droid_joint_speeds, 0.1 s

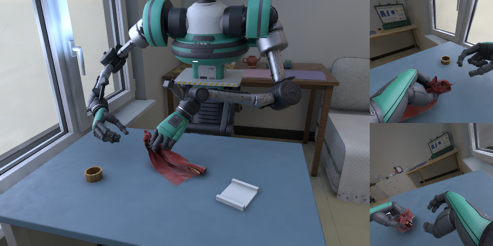R joints -10 57 -9 109 113 -23 3, 448 -204 90, 9 88 -47, 99 -11 0, 32, tips 15 23 124, 24 71 125, 6 70 125, -10 40 66, -21 40 59. L joints 31 23 -54 107 22 -58 60, 445 -77 60, -9 -48 -87, -99 17 1, 1, tips 15 -38 126, 25 -55 127, 7 -53 127, -10 -43 56, -22 -42 51. Torso joints 263. Base. Camera 1180 264 478, -88 -29 -39, -30 95 -3

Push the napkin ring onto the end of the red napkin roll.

[0.80, 0.37, -0.47, -0.22, -0.60, -0.16, 0.67, 0.59, 0.000, 0.017, 0.000, -0.001, -0.018, 0.000, 0.000, -0.017, 0.000, 0.000, 0.000, 0.000, 0.000, 0.000, 0.000, 0.03, 0.00, 0.02, 0.07, 0.01, -0.07, 0.01, 1.00, 0.000, 0.000, 0.000, 0.000, 0.000, 0.000, 0.000, 0.000, 0.000, 0.000, 0.000, 0.000, 0.000, 0.000, 0.000, -0.023, 0.000, 0.000, 0.00]
